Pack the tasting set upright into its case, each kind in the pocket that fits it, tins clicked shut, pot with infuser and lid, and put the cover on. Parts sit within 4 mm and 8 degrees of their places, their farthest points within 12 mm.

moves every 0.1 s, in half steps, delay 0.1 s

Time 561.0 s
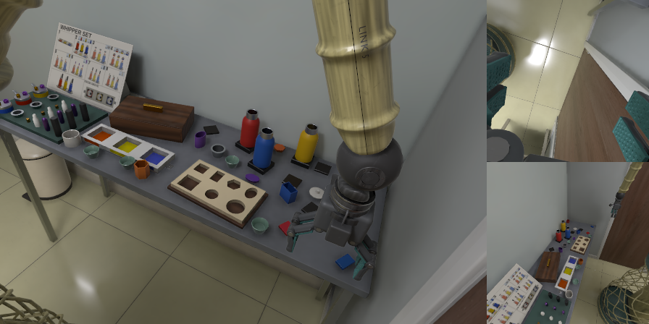C539 R550621336500600500591500459112e494458346

hold
R499498501 B504500499
B514500496
R500500503 B528500492
B540500488
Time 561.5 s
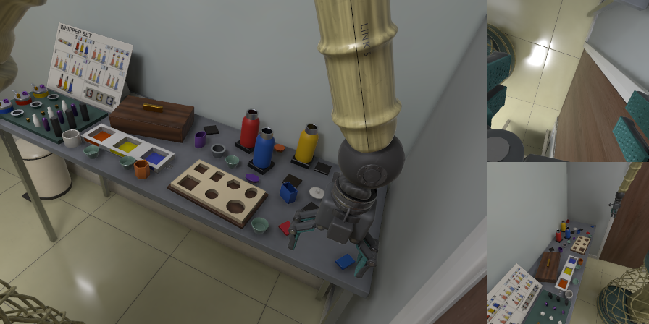C539 R552620339500600501591500458112e497457350

B549499486
B554499484
B556499485
B554499485
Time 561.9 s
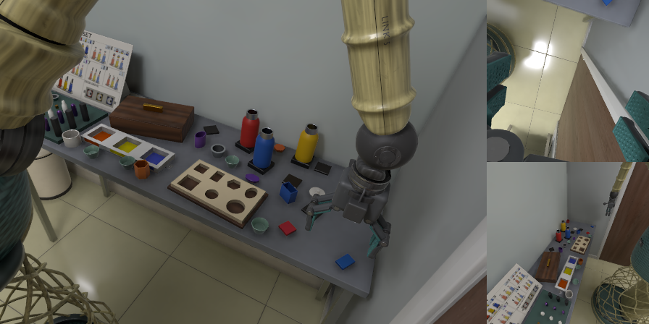C539 R564621351500600500589500453112e509458365

B548499487
B538500491
B526500494
B513500496
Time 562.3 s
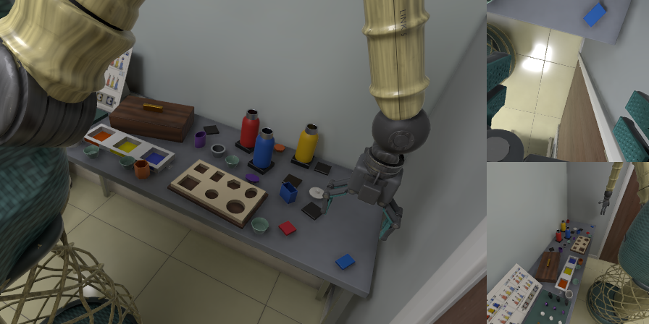C539 R573621361499600500587501451112e517458375

hold
hold
hold
hold
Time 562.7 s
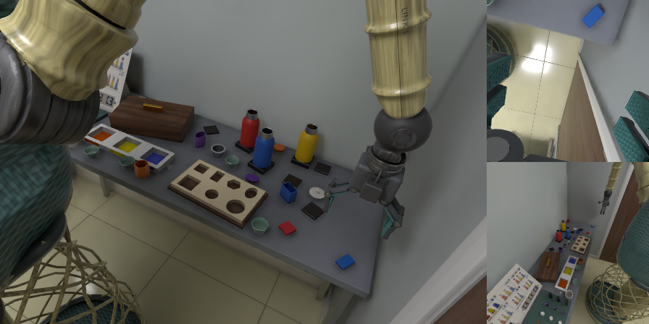C539 R572620360500600500587500451112e518458376

hold
hold
R496498502
R495500506501502501500e504500487
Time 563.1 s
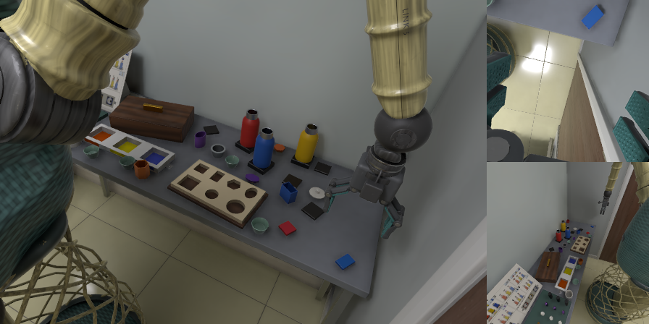C539 R572621361500600500587501451112e518458376

R496502510502504504500e508498477
R498502511503506506500e509500473
R498502514502508507500e509500470
R496502516502508507500e512502464
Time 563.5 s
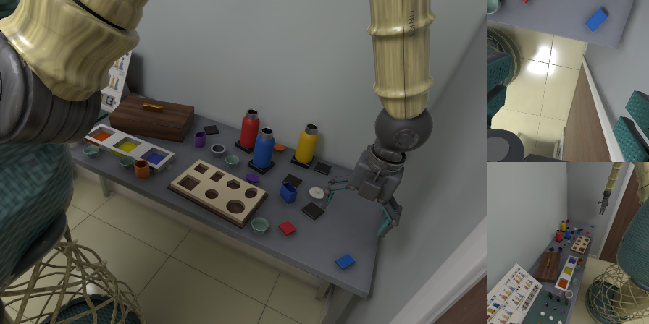C539 R572621363495600502584505447112e520457370

R495500517502508507500e513502457
R496500519502510507500e513502451
R499500521502510507500e515504449
R502500521502510507500e515506446
